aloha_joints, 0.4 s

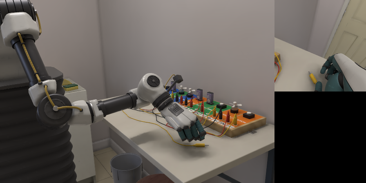R joints 3 29 91 -16 -76 101, 442 -527 890, 36 -11 -93, 0 -99 12, 11, tips 17 28 107, 17 66 108, 7 43 74, -10 40 66, -21 39 59. Torso joints 412. Base. Camera -55 -1060 1261, 46 84 -28, 87 -50 -5
[0.057, 0.510, 1.585, -0.284, -1.329, 1.754, 0.12, 0.017, 0.028, 0.107, 0.017, 0.066, 0.108, 0.007, 0.043, 0.074, -0.010, 0.040, 0.066, -0.021, 0.039, 0.059, 0.412, 0.000, 0.000, 0.000]

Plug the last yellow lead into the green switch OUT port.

[0.183, 0.398, 1.468, -0.401, -1.558, 2.200, 0.12, 0.017, 0.028, 0.107, 0.017, 0.066, 0.108, 0.007, 0.043, 0.074, -0.010, 0.041, 0.065, -0.021, 0.039, 0.059, 0.412, 0.000, 0.000, 0.000]
